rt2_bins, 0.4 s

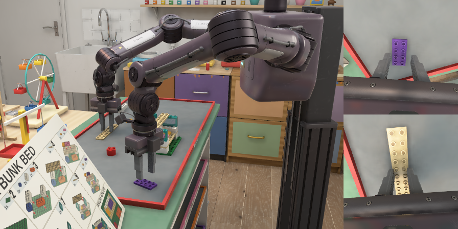R 633 -181 27, 0 0 -100, -96 29 0, 25. L 480 244 48, 0 -1 -100, -68 -73 1, 39. Base. Camera 469 1173 530, -7 -95 -32, -100 7 0

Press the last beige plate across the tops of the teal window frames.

0 127 129 141 128 128 128 221 128 128 128 128 128 128 164 128 128 128
